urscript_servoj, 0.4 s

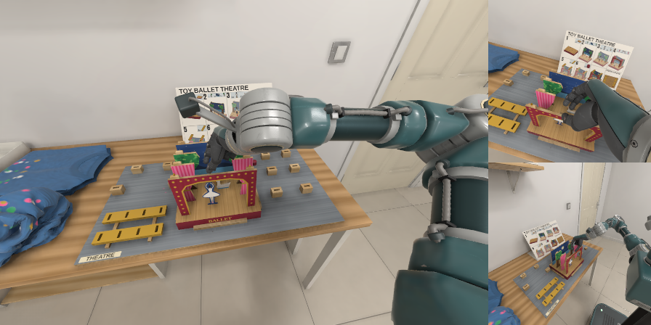R joints 113 54 -90 133 70 -74 105, 467 -45 225, 14 43 -89, 98 -20 6, 13, tips 15 33 124, 24 61 126, 6 61 125, -10 40 65, -21 39 59. Torso joints 548. Base. Head -17 40. Camera 134 -29 500, 74 -22 -64, -29 -96 0
servoj([1.9754, 0.9344, -1.5639, 2.3159, 1.2225, -1.2890, 1.8288])
rq_move(221)
set_thumb([0.015, 0.033, 0.124])
set_index([0.024, 0.061, 0.126])
set_middle([0.006, 0.061, 0.125])
set_ring([-0.010, 0.040, 0.065])
set_little([-0.021, 0.039, 0.059])
set_torso([0.548])
set_base([0.000, 0.000, 0.0000])
set_head([-0.2957, 0.6917])

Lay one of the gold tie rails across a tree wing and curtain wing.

servoj([2.0405, 0.5933, -1.5742, 2.0883, 1.2875, -1.3987, 1.8429])
rq_move(170)
set_thumb([0.015, 0.022, 0.124])
set_index([0.024, 0.072, 0.125])
set_middle([0.006, 0.073, 0.125])
set_ring([-0.010, 0.041, 0.066])
set_base([0.000, 0.000, 0.0002])
set_head([-0.2944, 0.6921])
